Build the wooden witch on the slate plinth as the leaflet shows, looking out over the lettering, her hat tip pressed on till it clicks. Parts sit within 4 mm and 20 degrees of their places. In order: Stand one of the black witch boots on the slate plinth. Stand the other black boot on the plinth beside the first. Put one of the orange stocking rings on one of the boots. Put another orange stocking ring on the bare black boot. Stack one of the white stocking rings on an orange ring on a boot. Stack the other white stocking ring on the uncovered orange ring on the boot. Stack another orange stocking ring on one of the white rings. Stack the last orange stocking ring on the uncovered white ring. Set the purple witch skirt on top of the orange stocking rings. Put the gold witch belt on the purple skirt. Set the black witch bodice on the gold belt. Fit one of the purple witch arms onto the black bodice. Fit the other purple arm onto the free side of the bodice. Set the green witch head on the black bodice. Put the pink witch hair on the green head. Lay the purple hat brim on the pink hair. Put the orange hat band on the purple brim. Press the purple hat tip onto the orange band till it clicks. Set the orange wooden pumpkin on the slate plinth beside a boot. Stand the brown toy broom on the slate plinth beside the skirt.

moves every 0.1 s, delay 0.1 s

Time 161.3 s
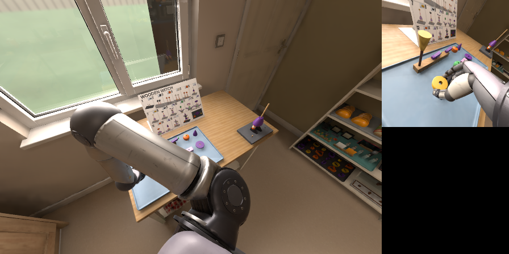C549 R442658320471591529570500571021t513516604i513561605m505537556r492535550e453547291 E439549

Ri500493499 B500489467
Rr500500499 B500485456
Rm500501499 B500482447
B500479440
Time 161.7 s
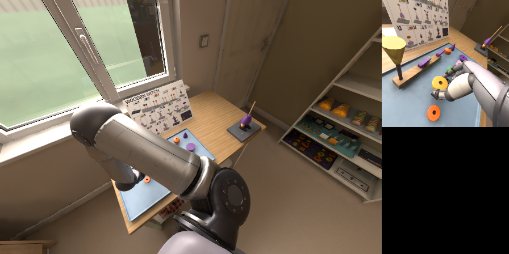C549 R442658320471591529570500571021t513516604i512561605m505537555r492535549e453548291 E439549

B500478433
B500476428
B500475424
B499474422
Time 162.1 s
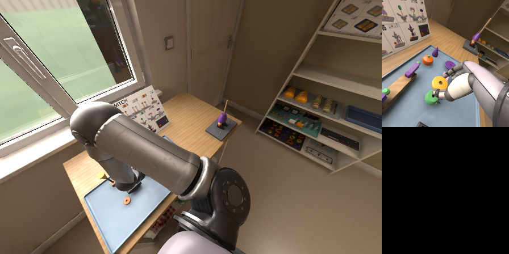C549 R442658320471591529570500571021t513516604i512561605m505538555r492535549e453547291 E439549

B499474422
Rt500506499i501494499m500499501r500500501 B500475424
B500476427
B500477432
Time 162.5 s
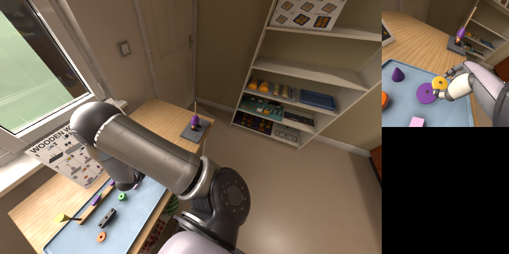C549 R441659319471591528570500571021t513516604i513561605m505537555r492535549e453547290 E439549

B500479439
B500482447
B500486456
B500489466
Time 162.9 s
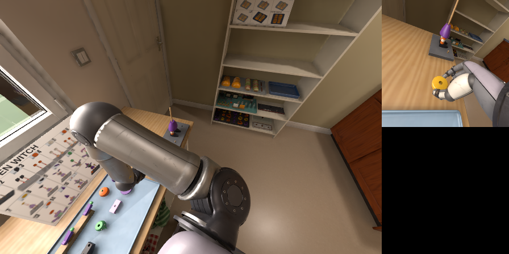C549 R441659319471591528570500571021t513516604i513561605m505537556r492535550e453547290 E439549

B500492477
B500496489
hold
hold
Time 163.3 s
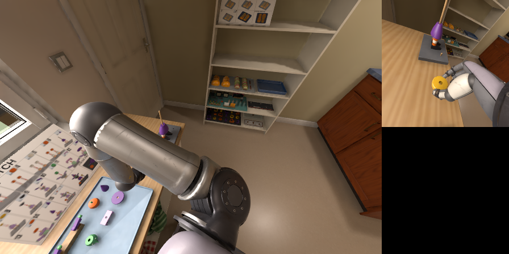C549 R441658319471591528570500572021t513516604i513561605m505537556r492535550e453547290 E439549

hold
hold
hold
E509500
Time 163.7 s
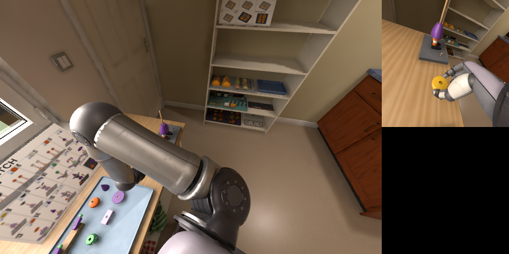C549 R441658320471591529570500571021t513516604i513561605m505537556r492535550e453547291 E439549

E533500
E566500
E598500
E622500
